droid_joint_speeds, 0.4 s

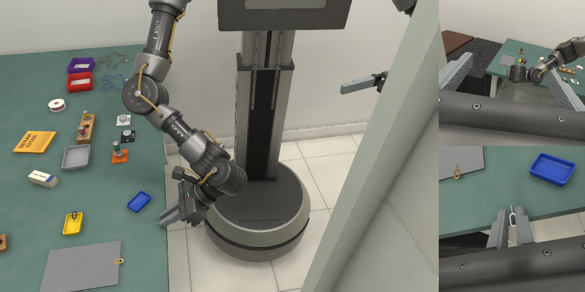R joints 41 21 -82 73 41 -114 -83, 534 -321 15, 11 -76 -64, -99 -14 0, 12. L joints 26 37 -17 120 -51 8 -123, 493 106 339, 29 -96 -7, -96 -28 -4, 110. Torso joints 824. Camera 995 -178 714, -72 0 -69, 1 100 -1

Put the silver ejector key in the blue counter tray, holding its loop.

[0.00, -0.01, 0.00, -0.02, 0.00, 0.00, 0.01, 0.85, 0.00, 0.00, 0.00, 0.00, 0.00, 0.00, 0.00, 0.00, 0.000]
